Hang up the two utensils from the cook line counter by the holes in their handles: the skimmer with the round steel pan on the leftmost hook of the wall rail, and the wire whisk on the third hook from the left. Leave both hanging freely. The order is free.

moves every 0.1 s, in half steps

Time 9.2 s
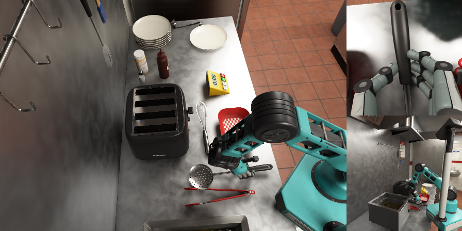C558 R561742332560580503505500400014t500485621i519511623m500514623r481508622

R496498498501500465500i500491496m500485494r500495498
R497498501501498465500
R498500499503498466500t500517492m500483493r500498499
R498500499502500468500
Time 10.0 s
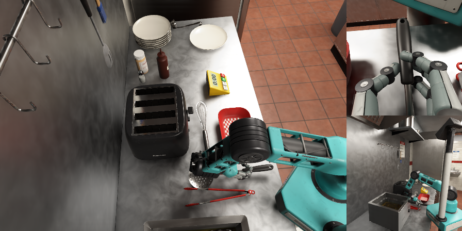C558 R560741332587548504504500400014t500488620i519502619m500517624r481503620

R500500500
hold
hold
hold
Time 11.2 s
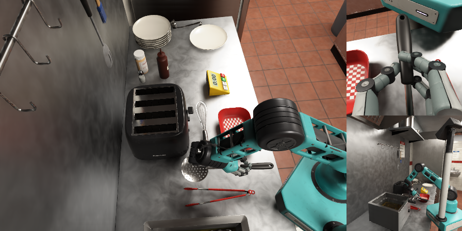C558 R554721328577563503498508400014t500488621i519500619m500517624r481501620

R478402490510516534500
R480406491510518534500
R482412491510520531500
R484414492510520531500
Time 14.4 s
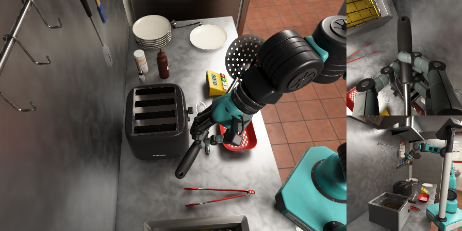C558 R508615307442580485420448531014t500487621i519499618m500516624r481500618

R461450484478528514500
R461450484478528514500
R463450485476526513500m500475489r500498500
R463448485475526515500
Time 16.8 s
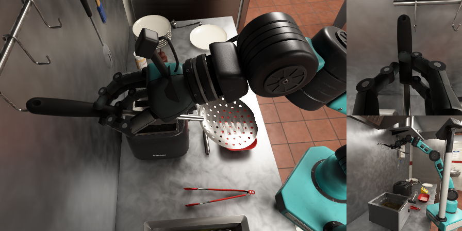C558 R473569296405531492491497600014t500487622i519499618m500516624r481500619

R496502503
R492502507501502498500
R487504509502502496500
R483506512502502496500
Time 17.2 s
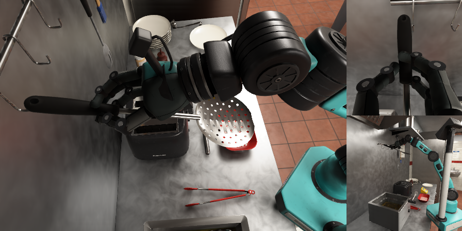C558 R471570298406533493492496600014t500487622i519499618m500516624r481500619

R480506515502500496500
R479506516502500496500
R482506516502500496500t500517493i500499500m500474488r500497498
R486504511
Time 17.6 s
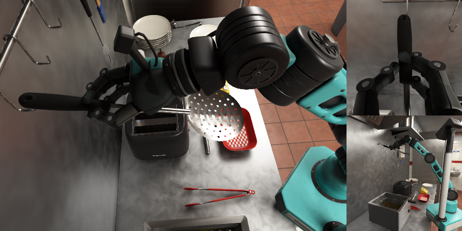C558 R467571301406535494492495600014t500487622i519499618m500516624r481500619

R489502508
R491502505
hold
hold
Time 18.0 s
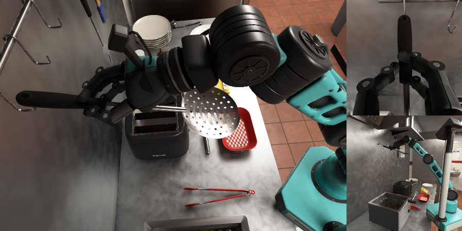C558 R465571302407535494492495600014t500487622i519499618m500516624r481499619

hold
hold
R502502501
R502504501
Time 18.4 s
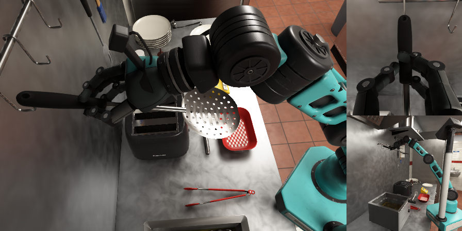C558 R466572302406535494492495600014t500487622i519499618m500516624r481499619

R502506501
R500508500
R500510500
R498512499
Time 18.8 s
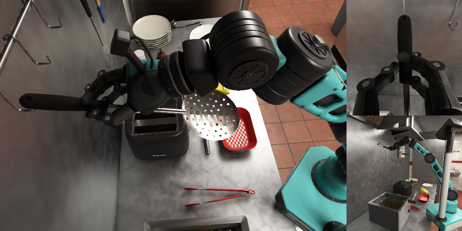C558 R466574302406535494492495600014t500487622i519499618m500516624r481499619

R498514499501500503500
R498516499500500509500
R497518501498500514500
R496524500498500519500
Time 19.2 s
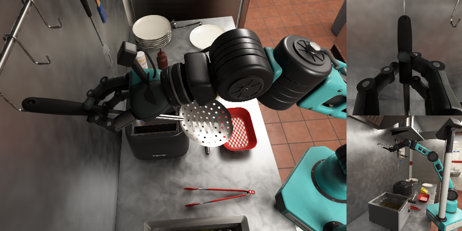C558 R465577302404528494492496600014t500487622i519499618m500516624r481499619

R493528501498500523500
R491528500498500528500
R489530499499500530500
R487526498499500530500
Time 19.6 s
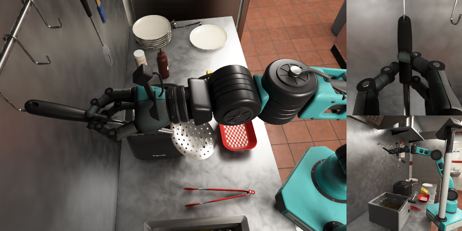C558 R463583302400507494493495600014t500487622i519499618m500516624r481499619

R485526499497500530500
R485524499497500530500r500498499
R483522499499500530500
R481520498499500530500
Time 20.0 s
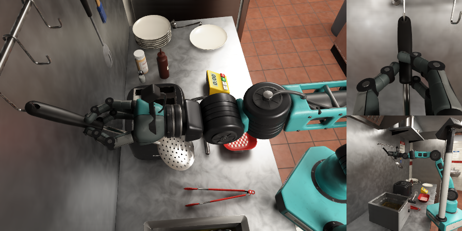C558 R460587301401488494494495600014t500487622i519499618m500516624r481499619

R479520497497500530500
R479520499496500531500
R479520499497500530500
R479516499499500530500
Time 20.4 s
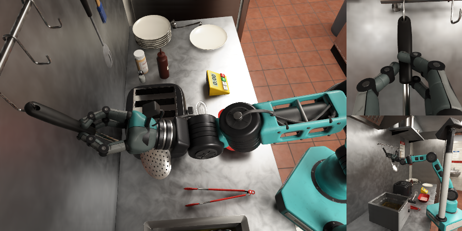C558 R455591301406467494495496600014t500487622i519499618m500516624r481499619

R477514498499500530500
R474516499497500530500
R474514499496500531500
R472512498498500532500
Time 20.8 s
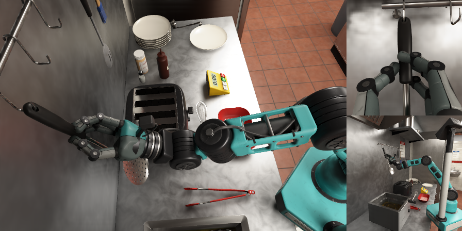C558 R450594301415447495496496600014t500487622i519499618m500516624r481499619

R472510498499500530500
R474510499498500528500
R479508499497500525500
R481506498499500521500
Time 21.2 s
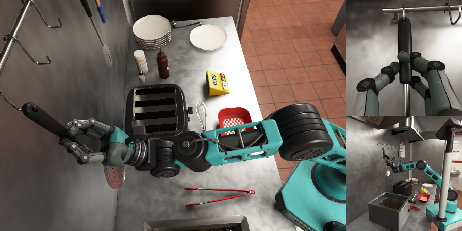C558 R445596300429429496497497600014t500487622i519499618m500516624r481499619

R483504499499500515500
R487502500499500511500
R494500499499500506500m500473487r500499500
hold
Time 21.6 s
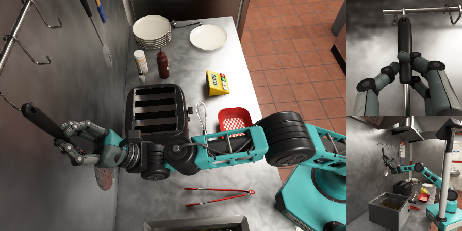C558 R443596300434425496497497600014t500487622i519499618m500516624r481499619

hold
hold
R500502500t500509497m500486495r500499499
Rt500501500m500499500r500500499
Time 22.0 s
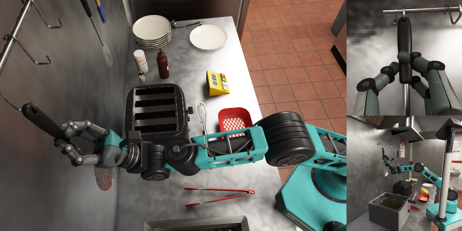C558 R443596300435424496497497600014t500487622i519499618m500516624r481500620

R500502500t500499500i500501500m500501500r500501500
hold
Rt500499499i500502500m500500499r500501500
R501502498t500499499i500502500m500500499r500502500
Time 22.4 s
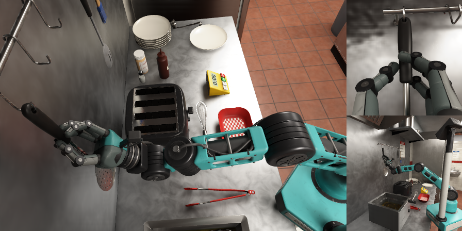C558 R443596300435424496497497600019t500485622i519500618m500518624r481501620

Rt500495500i500506501m500504500r500507501
Rt500491499i500515503m500508499r500516502
Rt500490500i500518504m500509499r500518503
Rt500489500i500520504m500510500r500519503
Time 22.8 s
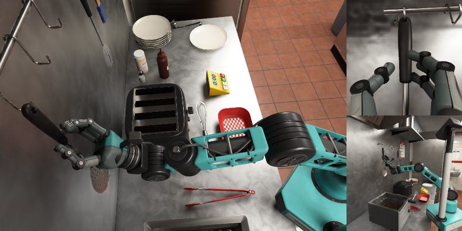C558 R443597300435425496497497600031t500479622i519511621m500524623r481513621

R502500501t500499500i500508502m500499500r500506501
R514500502t500498500i500506501m500501500r500505501
R531500504t500497500i500506500m500502500r500505500
R550502506501500498500m500503500
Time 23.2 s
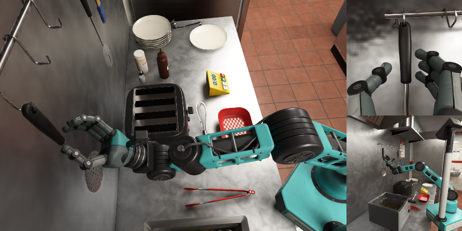C558 R447597301434425496497497600040t500474622i519523623m500528623r481524623

R562506510503502495500i500505500m500501500
R560514518506504483500t500499500m500499500r500502500
R551526527509506471500
R544534532514506467500
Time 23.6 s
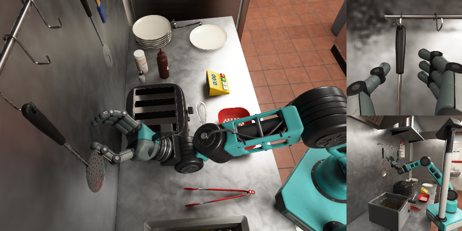C558 R458600304426433495499493600041t500472622i519526623m500528623r481526623

R543540530517504464500m500499500
R542542529517502464500
R545542530518502467500
R547546531520500467500
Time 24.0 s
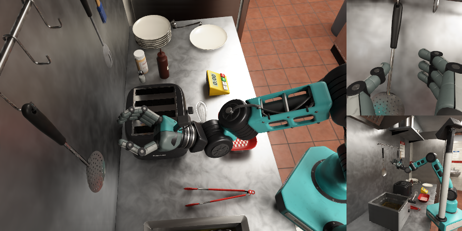C558 R467609310411455490499481598041t500472622i519527623m500527623r481526623

R549548532523498466500
R551550533524496467500
R553552534524496469500
R553552534525496470500
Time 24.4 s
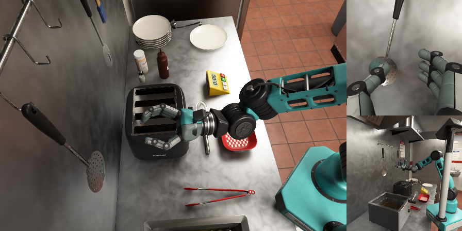C558 R479622318403482483490465593041t500472622i519527623m500527623r481526623

R554554535525494470500
R553556537525492470500
R553558537526492473500
R555560537528490474500
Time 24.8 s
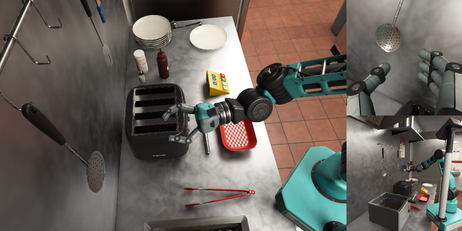C558 R491635325403506477477451584041t500472622i519527623m500527623r481526623

R553562537527490471500
R551562538527490471500
R551562538526488473500
R550568539526486473500
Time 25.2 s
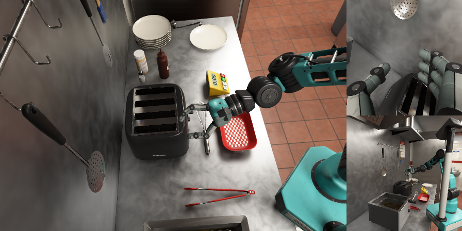C558 R502649333409531473459442571041t500472622i519527623m500527623r481526623

R546568538525486474500
R544570539524486474500
R543572540525486472500
R539574543525486472500
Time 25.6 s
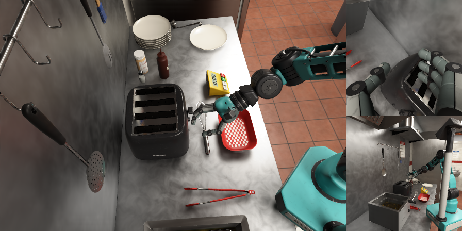C558 R511662340418550471443440557041t500472622i519527623m500527623r481526623

R535574543525484472500
R530578543522484473500
R529582542522482473500
R522586542522482473500
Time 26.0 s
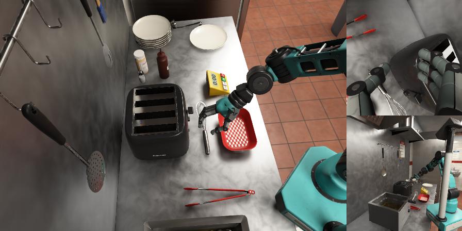C558 R519681351436572472424446537041t500472622i519527623m500527623r481526623

R515588543523482471500
R511592543523482471500
R506596543520482472500
R501600540520480472500
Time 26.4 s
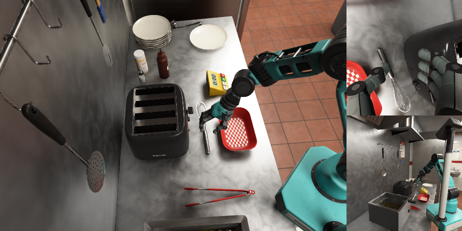C558 R521702360456587477410460518041t500472622i519527623m500527623r481526623

R497602539521480475500
R494598535520482476500
R493592532519484478500
R492576525518486482500
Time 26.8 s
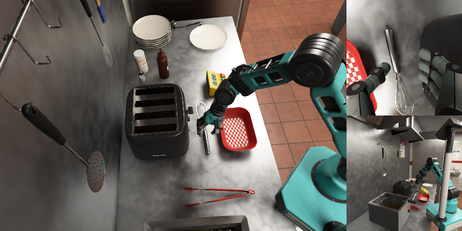C558 R520722367474595485403474501041t500472622i519527623m500527623r481526623

R494564522514488485500
R498546514510490489500
R499534511506494492500
R498518504
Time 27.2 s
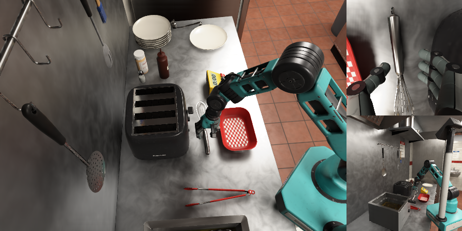C558 R520731370482598489402482494041t500472622i519527623m500527623r481526623

R499506502503500499500
hold
hold
R500508504
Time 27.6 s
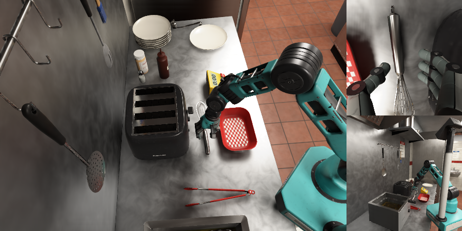C558 R520732370483598490402482494041t500472622i519527623m500527623r481526623

R501520507
R503534508498498499500
R505542509
R504542506
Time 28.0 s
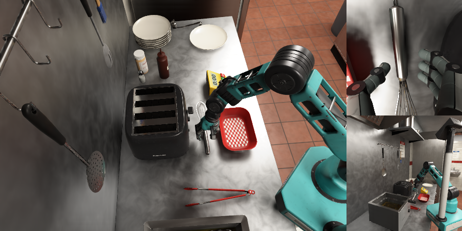C558 R521739372483598489402482493041t500472622i519527623m500527623r481526623

R501534503
R500526500
R500514500
R500508500
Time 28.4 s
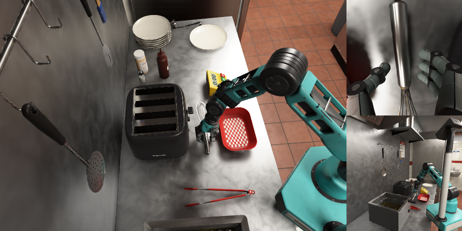C558 R521743372483598490402482493041t500472622i519527623m500527623r481526623

R500506500
R500506500
R500506500
hold
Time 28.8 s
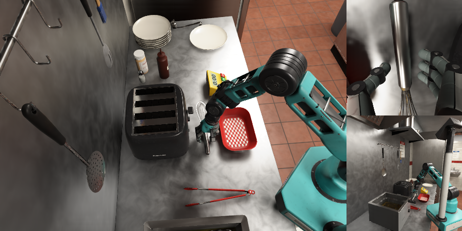C558 R521744372483598490402483493040t500472622i519527623m500527623r481526623

Rt500499500
hold
hold
R500500500t500503500i500497500m500496499r500497500
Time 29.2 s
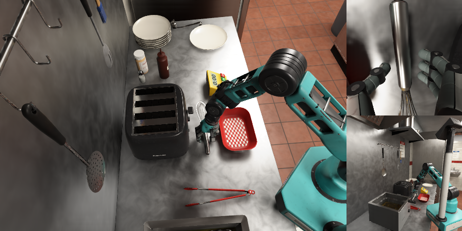C558 R521744372484598490402483493040t500472621i519527623m500527623r481526623

R500494500t500504501i500495500m500495500r500495500
Rm500495500
Rt500504500i500495500m500495500r500495500
Rt500505500i500496500m500495500r500495500
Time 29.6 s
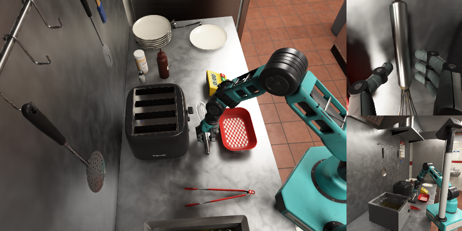C558 R521743372483598490402482493030t500476622i519521623m500521623r481521623

Rt500505500i500496500m500495500r500495500
Rt500505500i500496500m500495500r500495500
Rt500505500i500496500m500495500r500495500
Rt500505500i500496500m500495500r500495500
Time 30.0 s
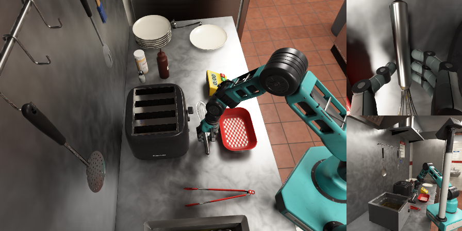C558 R521743372483598490402482493020t500481622i519517623m500516623r481515623

Rt500505500i500496500m500495500r500495500
Rt500500499i500496500m500499500r500499500
Ri500496501
Rt500505498i500499499m500497499r500498499
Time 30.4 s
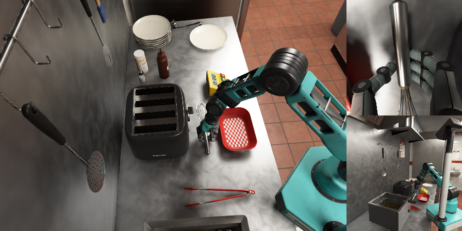C558 R521743372483598490402482493019t500481622i519514623m500515624r481514623

Rt500511497i500498499m500495498r500495498
Rt500516495i500495498m500492498r500492498
Ri500494498
Rm500492497r500492497
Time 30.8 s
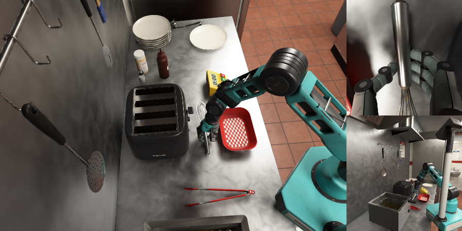C558 R521743372483598490402482493016t500484621i519515623m500514624r481514623

Ri500493497m500491497
R500498500
R501488498497502501500m500492497
R502476496495504502500
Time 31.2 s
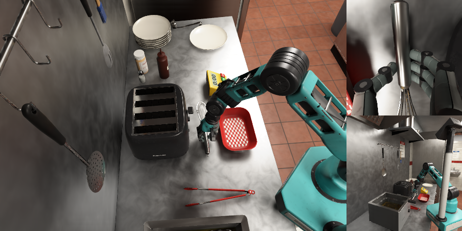C558 R521742372483598488402482494015t500484622i519514623m500514623r481513623

R503462495491506505500
R503450493487508505500
R505436489483510507500
R506424487480510510500
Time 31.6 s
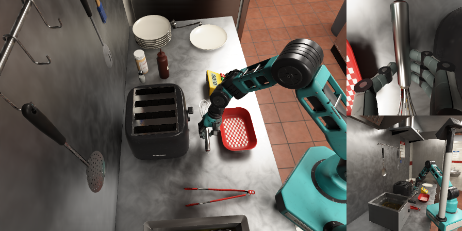C558 R522730370477595480403477502015t500483622i519514622m500514623r481513623

R507410486477512511500
R508400484477516511500
R509396482477518511500
R507394481475518510500
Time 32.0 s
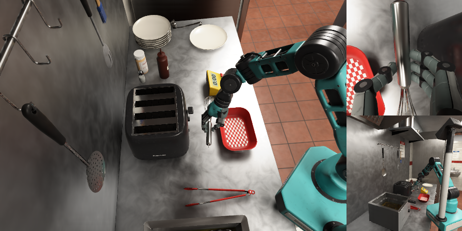C558 R523712367468590469406471515015t500483622i519514622m500514623r481513623

R504394482475518510500
R501394480475520510500
R496396480475524510500
R492400479476526508500
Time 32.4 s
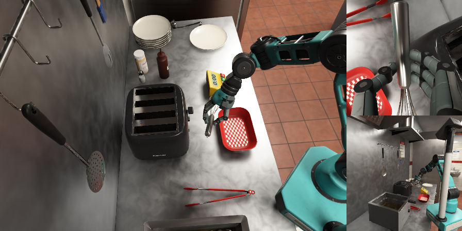C558 R523687362454579460413469538015t500483622i519514622m500514623r481513623

R488402479475526506500
R484408479474526503500
R480414482474528503500
R476418482474528503500
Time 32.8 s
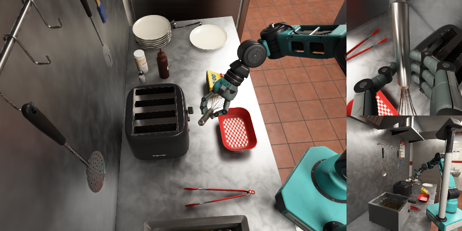C558 R519667357443570456423475559015t500483622i519514622m500514623r481513623

R471422482473528500500
R468426483473528500500
R467430482473528500500
R465432481474526499500
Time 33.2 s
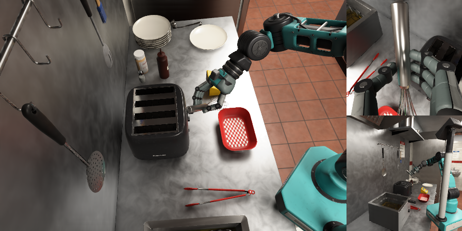C558 R512651353434561456437488577015t500483622i519514622m500514623r481513623

R462432482474526499500
R459434483471526500500
R459436483471526500500
R458436482472526498500
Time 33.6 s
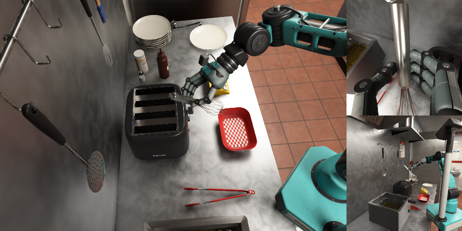C558 R503637350427553458453505588015t500483622i519514622m500514623r481513623

R456432481472526498500
R453432482471524500500
R453434482471524500500
R450434483471524500500
